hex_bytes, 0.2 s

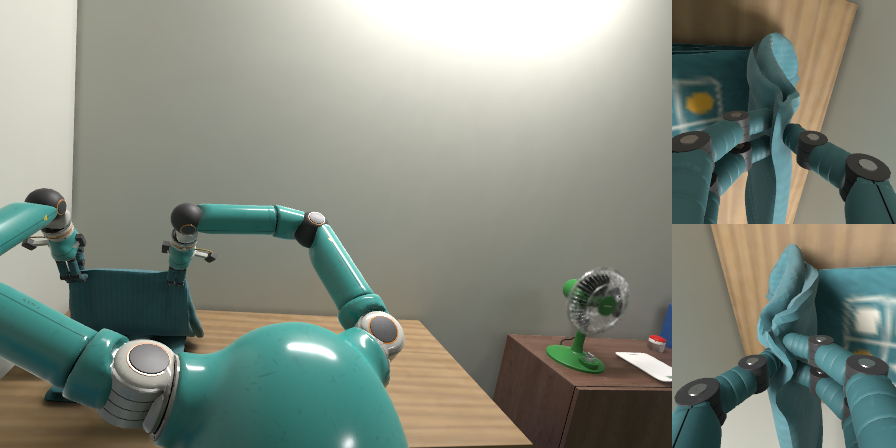R -367 403 1088, -24 81 54, 11 57 -81, 0, tips 0 -8 145, 12 7 146, -12 8 146. L -594 401 1037, -1 81 59, -26 -57 78, 3, tips 0 7 145, 12 -14 146, -12 -13 146. Base. Camera 669, 3 18 98, 99 -14 0

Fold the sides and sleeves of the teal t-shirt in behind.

7D273A74C8317C581FFFF8008008008008008008008008007E48CB7407D57DF7D1FFF800800800800800800800800800800800800
